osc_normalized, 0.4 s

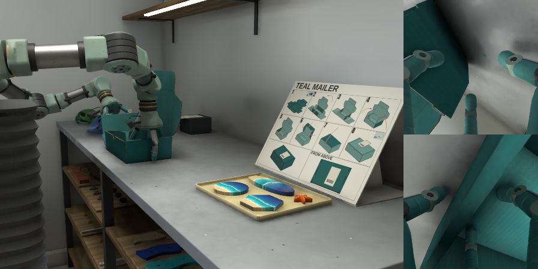R 553 -85 18, 0 -2 -100, 1 100 -2, 71, tips 0 -43 146, 38 22 146, -37 22 147. L 553 255 65, 14 -74 -66, -12 65 -75, 76, tips 0 46 147, 40 -23 146, -40 -23 147. Base. Camera 83 -1383 330, 45 88 -18, 89 -46 0

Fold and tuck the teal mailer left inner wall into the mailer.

[0.000, 0.000, 0.000, 0.000, 0.000, 0.000, -0.01, 0.000, 0.000, 0.000, 0.000, 0.000, 0.000, -0.006, -0.006, -0.005, -0.017, -0.378, 0.143, -0.231, -0.022, -0.235, -0.19, 0.000, 0.026, 0.000, 0.026, -0.017, 0.000, -0.020, -0.012, 0.000, 0.000, 0.000, 0.000]
